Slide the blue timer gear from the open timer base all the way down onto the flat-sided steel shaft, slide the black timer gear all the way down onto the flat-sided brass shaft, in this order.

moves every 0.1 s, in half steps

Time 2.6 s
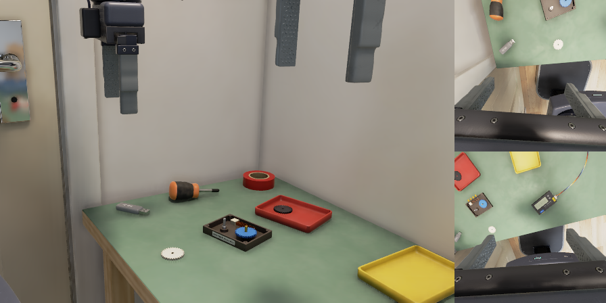C517 R517511361500600500540500408110e485451289 L459529406500600500540500408110e393446371

R500498497 L500498497500500500486
L505504496500492500500
L517514498500480500468
L534530498500458500500
L555546497500434500460
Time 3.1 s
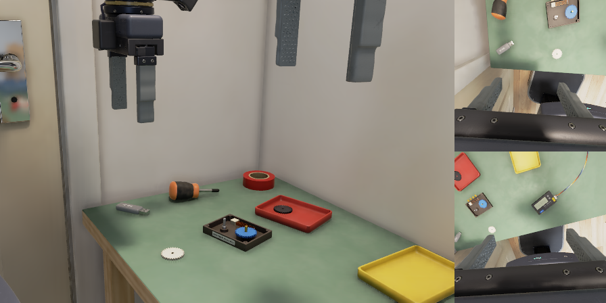C517 R517511361500600500540500408110e485451290 L464534406499600499559500420079e397446374

L568558493500418500472
L574562495501412498466
L576564495501408498500
L576566495501406498492
L576566495501406498500
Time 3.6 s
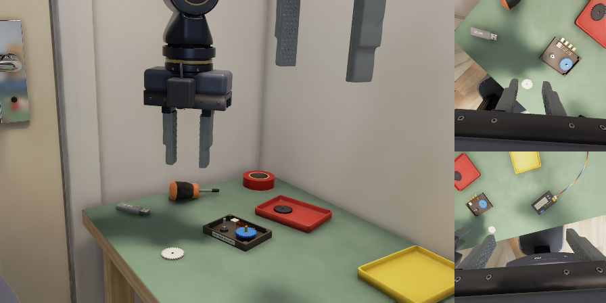C517 R517511361500600500540500408110e485451289 L482549405499600500598501481037e419448387

L576564495501408498500
L576562495501410498500
L574560495501414498500
L561550496500428497500
L542534497500448497500
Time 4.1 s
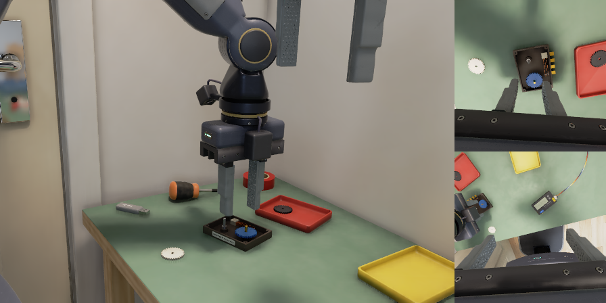C517 R517511361500600500540500408110e485451289 L502567405500600499581501559037e443456392

L521516498501472498500
hold
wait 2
L500498497
hold
L499496494
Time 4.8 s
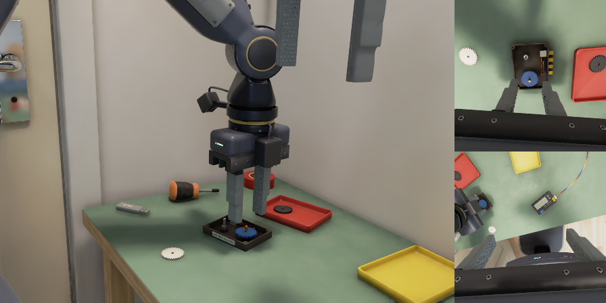C517 R517511361500600500540500408110e485451289 L504568404500600500576500565037e447457392

hold
hold
hold
L498512499
L498524499
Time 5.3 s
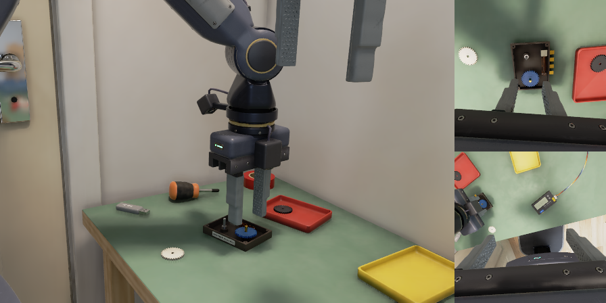C517 R517511361500600500540500408110e485451289 L504570404500600500576500565037e447457392

L498526499
L498520499
L498514499
L498510499
hold
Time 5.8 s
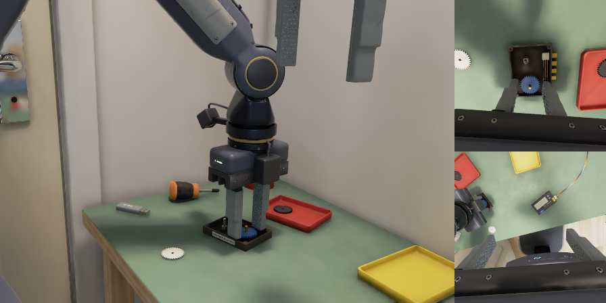C517 R517511361500600500540500408110e485451289 L504574404500600500576500565037e450459393

hold
hold
L498500499
hold
L497500498
hold
hold
L500500497
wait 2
L500500497500500500492
hold
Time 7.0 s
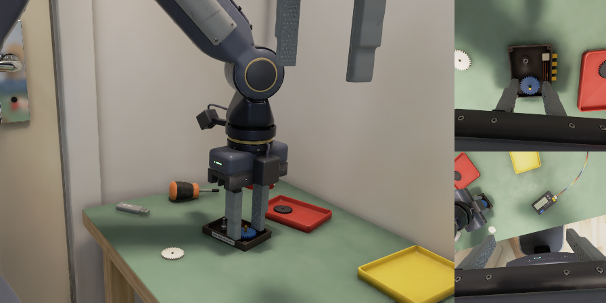C517 R517511361500600500540500408110e485451289 L504575404500600500576500565037e451459393

hold
hold
hold
L498500499501500498492
hold
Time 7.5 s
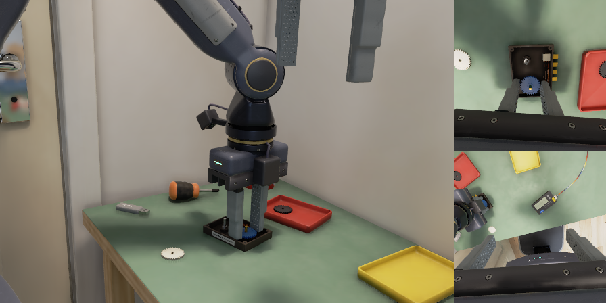C517 R517511361500600500540500408110e485451289 L504575404500600500576500565031e451459393

L498500499500500500500
hold
hold
L500494500
L500490500
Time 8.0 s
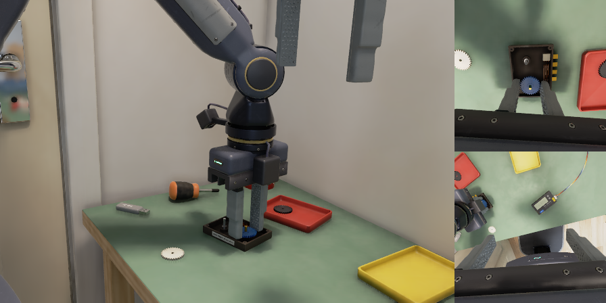C517 R517511361500600500540500408110e485451289 L504574404500600500576500565031e450459393

L500480497
L500474497500502500500
L498478499500514500500
L497484500500530500500
L494492501500554500500
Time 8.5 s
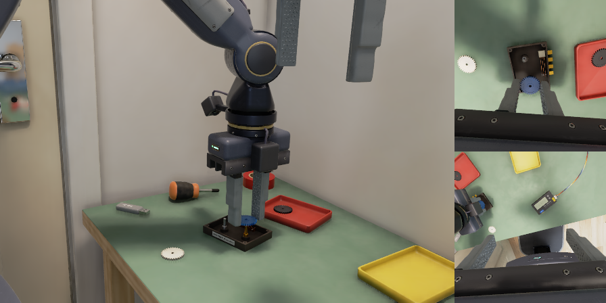C517 R517511361500600500540500408110e485451289 L504570404500600500583500556031e447458393

L493496502500576500500
L492498504500590500500
L492498504500596500500
L490498503500598500500
L490498503500598500500e484512525
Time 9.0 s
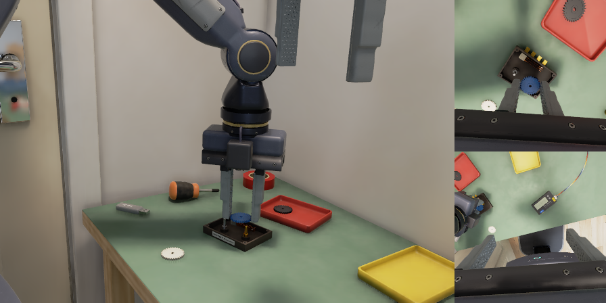C517 R517511361500600500540500408110e485451289 L502570406500600499598500479031e444459397

L492500504500596500500e485512526
L492500504500598500500e488512523
L492498501502596501500e488510519
L492498501502598501500
L492498504500600500500
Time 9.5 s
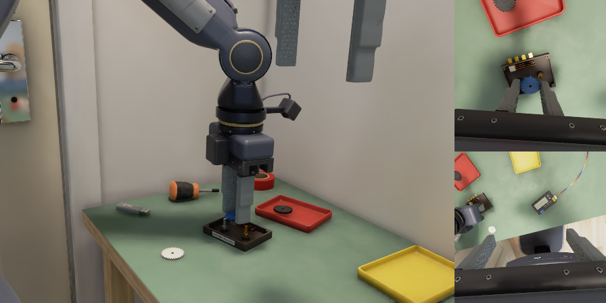C517 R517511361500600500540500408110e485451289 L500570407499600500537501407031e439461403

L492498504500600500500
L492498504500598500500
L493498502500596500500
L493500502501598498500
L493498502501598498500
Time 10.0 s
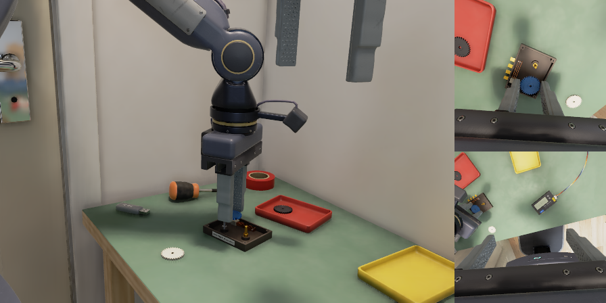C517 R517511361500600500540500408110e485451289 L498570408500600501450501413031e436464407

L492500504503600500500
L492502504502598501500e485516524
L493504502500594500500
L493504502500588500500
L494504501500566500500
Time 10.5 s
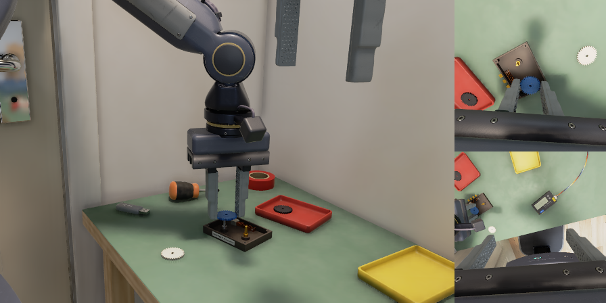C517 R517511361500600500540500408110e485451289 L496571410500600501402501480031e432467412

L496502499500544500500
L498500499501520498500
hold
L497498500500500500500
hold
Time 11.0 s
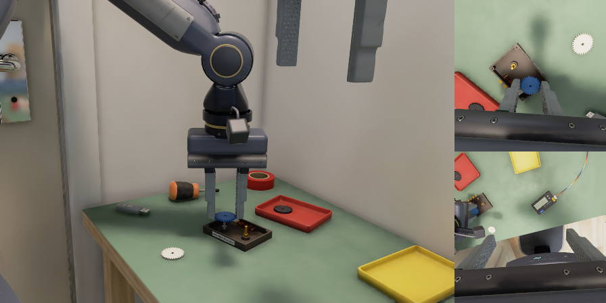C517 R517511361500600500540500408110e485451289 L496571410501600501400501494031e431468413

L498498499
L498500499500500500490
hold
L498502499500498500500
hold
R498500499 L498502499
hold
L500502500
hold
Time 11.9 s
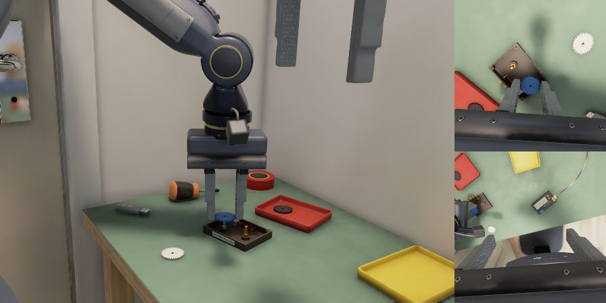C517 R517511361500600500540500408110e485451289 L496571410501600501400501493031e431468413

L498502499
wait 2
L498502499
L498504499
L498508499
L498510499
L498512499
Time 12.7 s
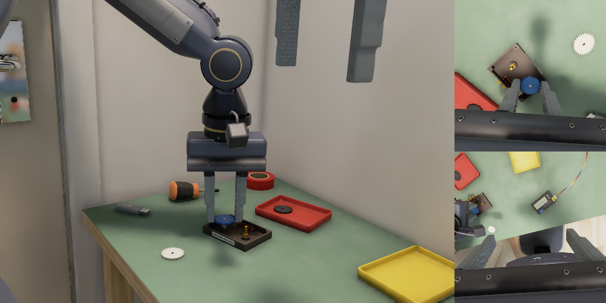C517 R517511361500600500540500408110e485451290 L496573410501600501400501493031e432469414

L498512499
L500512500
L500510500
hold
hold
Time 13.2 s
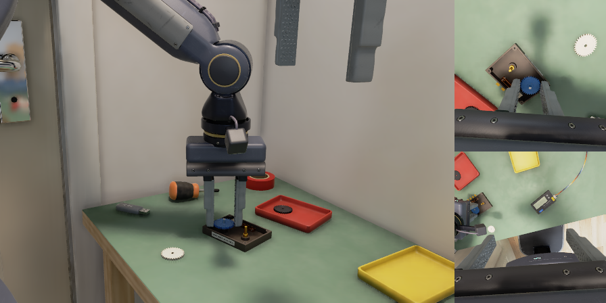C517 R516510360500600500540500408110e485451290 L496574410501600502400501493031e432470414

hold
hold
L498502499499498502500
hold
L501504498498498499500
L502506501
